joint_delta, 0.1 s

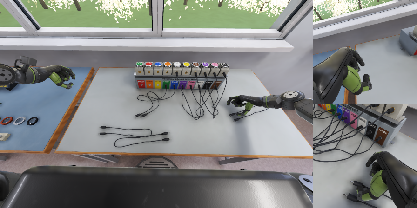R joints 41 79 -60 75 132 -53 -42, 427 -446 29, -18 39 -90, 93 37 -2, 40, tips 15 9 116, 15 84 116, 6 44 74, -10 40 66, -22 39 60. L joints 85 93 -86 106 94 -41 29, 466 417 192, 14 -40 -90, -98 -18 -8, 13, tips 17 -27 106, 17 -67 108, 7 -44 75, -10 -40 66, -21 -39 59. Torso joints 452. Base. Head 1 56. Camera 93 1 560, 56 1 -83, 2 -100 0

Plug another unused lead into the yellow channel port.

R494497499497503505494500t500500500i500500500m500499500r500500500l500500499 L500500500500500500500501t500500500m500500500r500500500l500500500 B500500500
